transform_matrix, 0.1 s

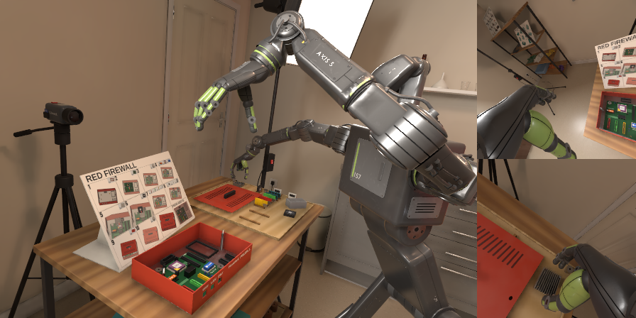R 286 -778 66, -2 19 -98, 75 -65 -14, 61, tips 15 9 125, 24 85 126, 6 84 125, -10 40 66, -21 39 60. L 578 120 478, 0 0 -100, -100 0 0, 96, tips 15 12 123, 21 -106 124, 4 -106 125, -13 -107 122, -28 -104 102. Base. Camera 708 723 568, -25 -93 -25, -97 23 11
right matrix: 0.666 0.745 -0.019 0.286 0.734 -0.652 0.191 -0.778 0.130 -0.141 -0.981 0.066; gripper: 0.061; thumb: 0.015 0.009 0.125; index: 0.024 0.085 0.126; middle: 0.006 0.084 0.125; ring: -0.010 0.040 0.066; little: -0.021 0.039 0.060
left matrix: 0.001 -1.000 -0.002 0.578 -1.000 -0.001 0.002 0.120 -0.002 0.002 -1.000 0.478; gripper: 0.096; thumb: 0.015 0.012 0.123; index: 0.021 -0.106 0.124; middle: 0.004 -0.106 0.125; ring: -0.013 -0.107 0.122; little: -0.028 -0.104 0.102
base: 0.000 0.000 0.000

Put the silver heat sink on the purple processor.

right matrix: 0.667 0.745 -0.019 0.286 0.734 -0.652 0.192 -0.777 0.131 -0.141 -0.981 0.066; middle: 0.006 0.085 0.126; little: -0.022 0.039 0.060
left matrix: 0.001 -1.000 -0.002 0.578 -1.000 -0.001 0.002 0.120 -0.002 0.002 -1.000 0.479
